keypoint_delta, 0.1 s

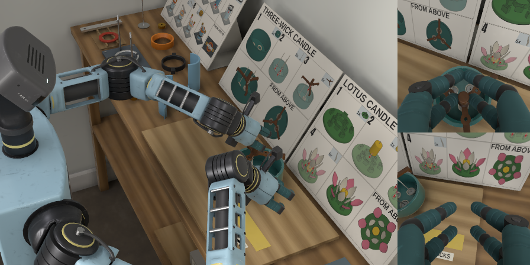R 184 1009 1013, 57 72 40, 58 0 -81, 18, tips 19 -17 131, 19 17 131, -19 17 131, -19 -17 131. L 152 1020 1229, 48 71 52, 73 1 -69, 0, tips 19 7 130, 19 -7 131, -19 -14 131, -19 14 131. Base. Camera 1188, 0 63 77, 100 0 0

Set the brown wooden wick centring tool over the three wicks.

R500500500501500500501500500t500501500i500500500m500500500r500500500 L515495505500499500500499500t500498500i500503499m500505499r500496499 B500500500
